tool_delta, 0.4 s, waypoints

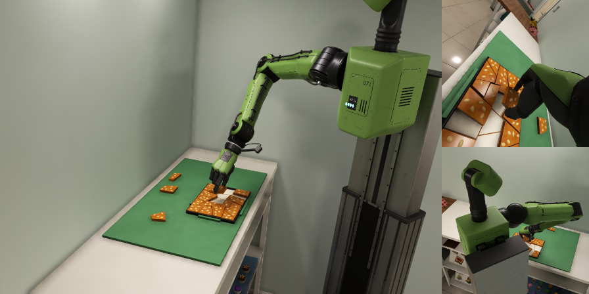R 44 691 1388, -18 98 9, -47 -1 -88, 31, tips 15 12 124, 16 73 126, 6 43 68, -10 41 60. Base. Camera 1618, 3 36 93, 100 -7 0

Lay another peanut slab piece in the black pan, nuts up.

R502498517491497502486t499505499i500495499m500500500r500500500 B500500499
